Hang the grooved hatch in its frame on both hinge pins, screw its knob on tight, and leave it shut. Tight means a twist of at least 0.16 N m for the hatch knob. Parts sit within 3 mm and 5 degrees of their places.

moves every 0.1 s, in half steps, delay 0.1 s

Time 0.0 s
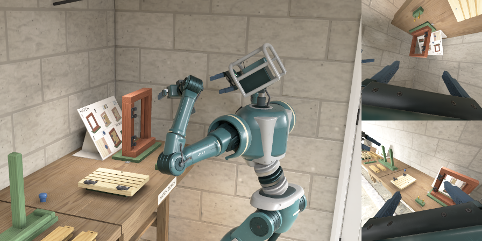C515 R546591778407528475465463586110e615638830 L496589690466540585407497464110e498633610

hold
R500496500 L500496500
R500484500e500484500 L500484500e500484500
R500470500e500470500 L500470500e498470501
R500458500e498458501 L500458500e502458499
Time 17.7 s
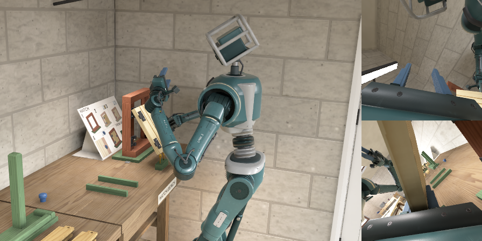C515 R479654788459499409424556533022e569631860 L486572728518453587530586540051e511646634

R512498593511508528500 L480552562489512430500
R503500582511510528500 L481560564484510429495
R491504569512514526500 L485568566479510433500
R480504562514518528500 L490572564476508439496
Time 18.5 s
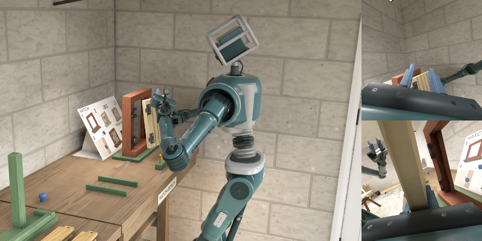C515 R477656821444500417418513556022e577628863 L480600754488472595594529520035e501634631

R488502529506510516500 L503572534470498468500
R492500518504506510500 L505578533467496468500
L508592530461496468500
R498496501 L509606529456494467500
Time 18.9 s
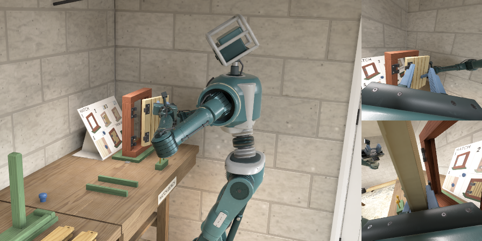C515 R474657827438498422422500562022e577629862 L480614761482494598598511518035e490622633

L511620525448490468500
L513630518441488469500
L512638508437486473500e446468581
L510638496433484478500
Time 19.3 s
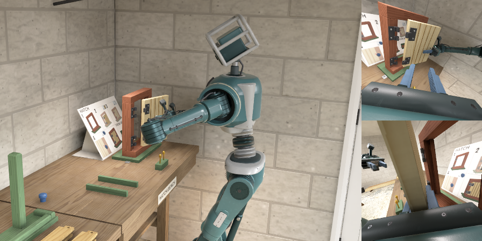C515 R474657828437499422422499563022e577629862 L482641767479538590596493526035e478613645

L507628486436482484500
L506612482441484490500
L502580485457488493500
L501548489472492495500e488496545
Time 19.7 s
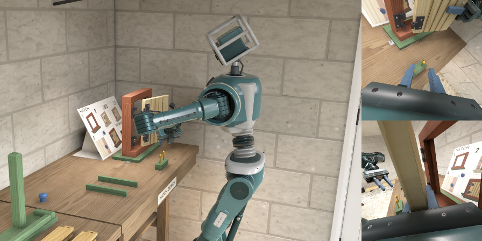C515 R474657828437499422422499563022e577629862 L484666765477573564592495539035e470612664

L501520492486496499500
L500504497
hold
hold
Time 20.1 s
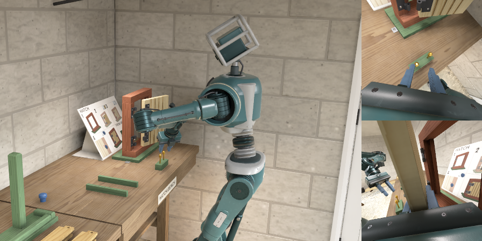C515 R474657828437499422422499563022e577629862 L484675763476584549590500545035e468611669

hold
hold
hold
L503500500
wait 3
R491496502 L495508497
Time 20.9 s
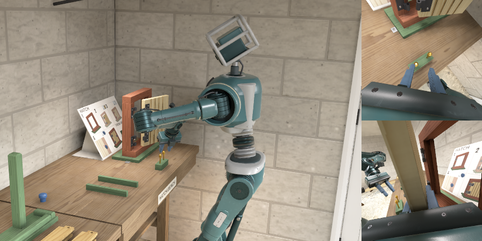C515 R474657828437499422422499563022e577629862 L484675763476584549590500544035e468611670

R483496504 L489518496
R476498505497498503500 L483526496
R474502504496498501500 L480528496
R481508503 L486526502
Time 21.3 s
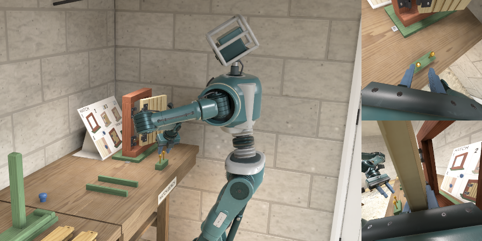C515 R471657829438499422422499562022e574631861 L483678762476584549590500544035e469613669

R492512499500500500500 L491522508
R497512500 L495516510
R497510500500500500500 L495512507
L498508504
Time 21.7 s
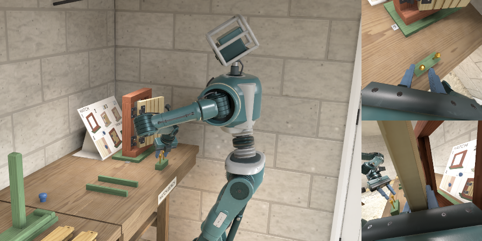C515 R468660829438499421421500562022e570633860 L480684763476584549590500544035e469615669

hold
hold
L502498499500500500472
hold
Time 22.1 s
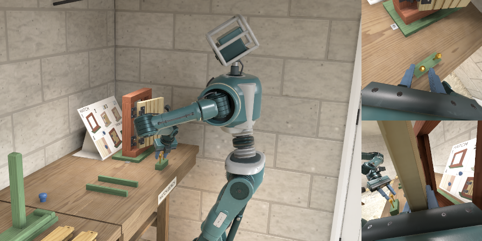C515 R467661829438499421421500562022e570633859 L479685764476584549590500544035e470616670

L500498500
hold
hold
hold
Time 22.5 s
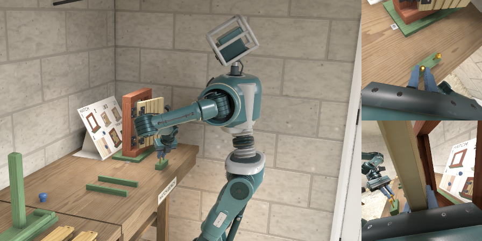C515 R467661829438499421421500562022e570633859 L479685764476584549590500544013e470616670

R502498499500500500500
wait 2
L500494500
L500484500
L502470499e494476500
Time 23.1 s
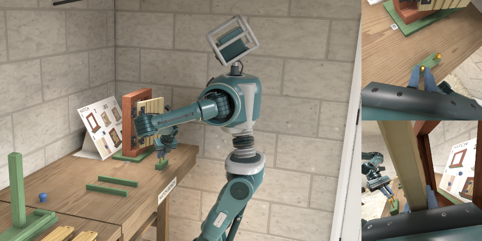C515 R467661829438499421421500562022e570633859 L479684764476584548590500544013e469616670

L502458499
L498446504500496500500
L492436512500492500500
R500498500 L487424522500486500500
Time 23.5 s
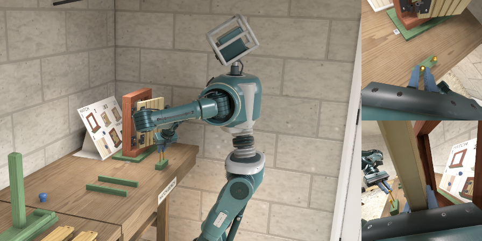C515 R468661829438499421421500562022e570633859 L479676764475584548589500546013e468610670

L482412531500478500500e489452542
L477406538500474500500e489442552
L476402542500474500500
L477402541500474500500
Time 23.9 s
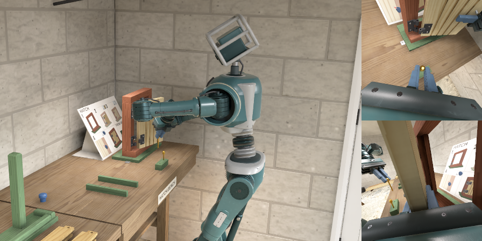C515 R467661829438499421421500562022e570633859 L475657771468584544581500558013e466600678

L476402539500472500500
L474402541500472500500
L476402542500474500500e511440559
L477402541500474500500
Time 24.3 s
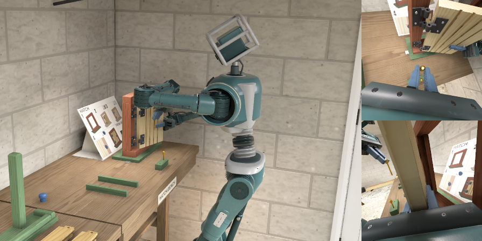C515 R467661829438499421421500562022e570633859 L471638779461584538569500572013e466589690

L476402539500474500500
L473412536498476501500
L471424533498482501500
L467442526501490502500
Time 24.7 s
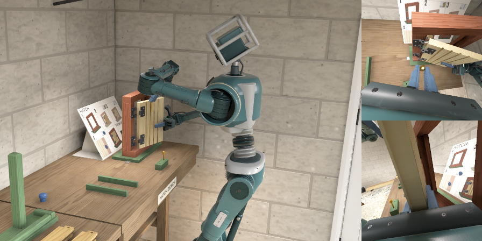C515 R467661829438499421421500562022e570633859 L465614788454584528552500585013e470577702

L465460517501496502500
L471476509501498502500
L481486506
hold
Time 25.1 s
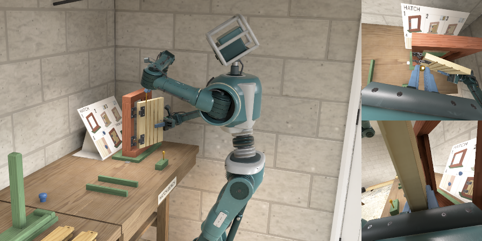C515 R467661829438499421421500562022e570633859 L458605793452584526547500588013e473573706

hold
L500498500
hold
hold
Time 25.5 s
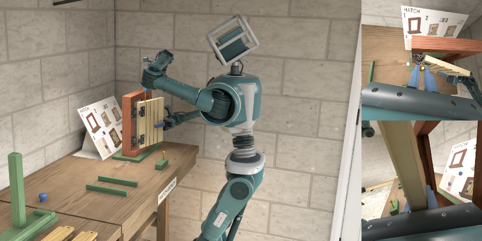C515 R467661829438499421421500562022e570633859 L457604793452584526547500588013e473573706

hold
R499498498 L496504501
R494496500 L490506504
R490496501 L481510509500498500500
R484496503 L474514512e502502509
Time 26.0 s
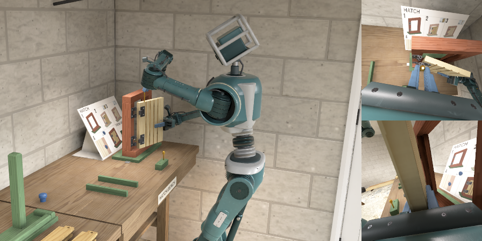C515 R467661829439500421421500561022e569633859 L455604793452584526548500588013e473573707

R481496503498502501500 L469516513502498499500
R483498504 L468514512502498499500
R485498505 L471514512
R487496503 L476512513500498500500
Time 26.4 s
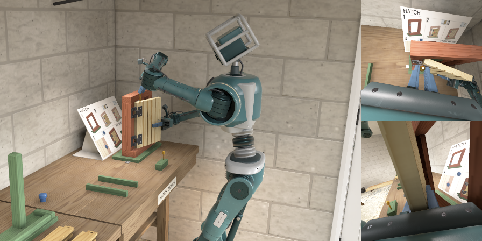C515 R464661830438500421421501562022e566634858 L449608796452584525546499589013e473575709

R491496502 L481510511
R494498502 L487508509
R497498500497500503500 L492504507
L495502504
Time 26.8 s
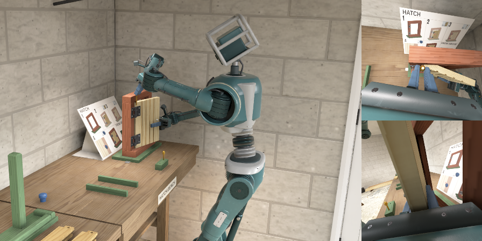C515 R462661830438500421421501562022e564635858 L445610798452584525545499589013e473577711

hold
L500500500
R500496500
hold
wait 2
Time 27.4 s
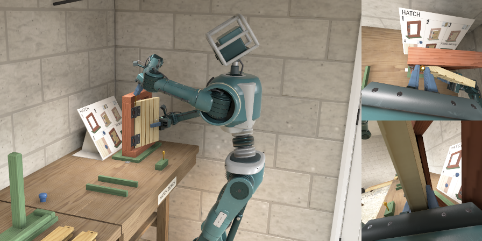C515 R461661831438499421421501562022e564635857 L444611799452584525545499589013e474577712

R500496500 L500502500
L500506500500498500500
L500510500
L502510499
L502510499
